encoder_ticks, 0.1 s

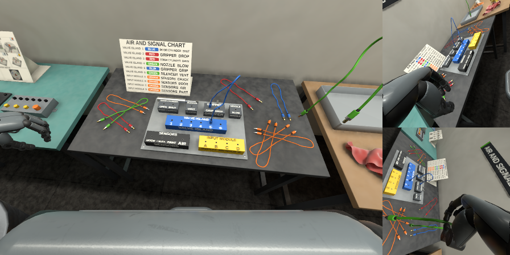R joints -43 91 59 88 -64 72 117, 457 -504 502, 25 -25 -94, 70 71 0, 0, tips 18 36 107, 25 53 108, 6 45 64, -14 43 56. L joints 80 142 -99 127 134 -49 -59, 333 469 306, -1 1 -100, -76 65 1, 25, tips 17 -26 123, 25 -67 125, 6 -67 124, -14 -68 121. Torso joints 774. Base. Head 0 57. Camera 120 0 715, 54 0 -84, 0 -100 0
1561,3088,2720,3050,1323,2870,3380,0,18,36,107,25,53,108,6,45,64,-14,43,56,2957,3665,924,3498,3577,1491,1377,25,17,-26,123,25,-67,125,6,-67,124,-14,-68,121,774,0,0,2048,2048,2699

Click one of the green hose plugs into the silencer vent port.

1561,3089,2720,3050,1323,2870,3380,0,18,42,104,24,47,105,6,45,63,-13,43,56,2957,3664,924,3498,3577,1491,1377,25,16,-26,123,25,-67,125,6,-67,124,-15,-67,121,774,0,0,2048,2048,2699
